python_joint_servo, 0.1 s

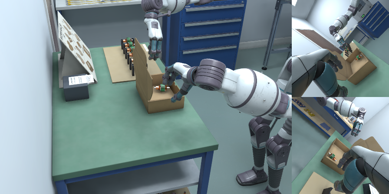R joints 68 50 -57 92 93 -65 -57, 720 -214 1019, 20 0 -98, 9 100 1, 45, tips 21 25 153, 33 90 154, 9 91 155. L joints 46 25 -9 86 83 -83 -75, 756 184 1050, 34 -35 -87, 1 93 -37, 62, tips 21 -17 153, 34 -99 154, 9 -99 154. Torso joints 552. Base. Camera 1107 1102 1656, -22 -81 -55, -96 26 0
right.servo_j([1.180, 0.867, -1.002, 1.608, 1.627, -1.132, -1.000])
right.gripper.move(0.045)
right.move_thumb(0.021, 0.025, 0.153)
right.move_index(0.033, 0.090, 0.154)
right.move_middle(0.009, 0.091, 0.155)
left.servo_j([0.799, 0.441, -0.165, 1.508, 1.448, -1.451, -1.305])
left.gripper.move(0.062)
left.move_thumb(0.021, -0.017, 0.153)
left.move_index(0.034, -0.099, 0.154)
left.move_middle(0.009, -0.099, 0.154)
torso.move(0.552)
base.move(0.000, 0.000, 0.000)

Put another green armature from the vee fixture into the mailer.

right.servo_j([1.178, 0.909, -0.985, 1.544, 1.676, -1.126, -1.148])
right.move_thumb(0.021, 0.026, 0.153)
right.move_middle(0.009, 0.092, 0.155)
left.move_index(0.034, -0.099, 0.155)
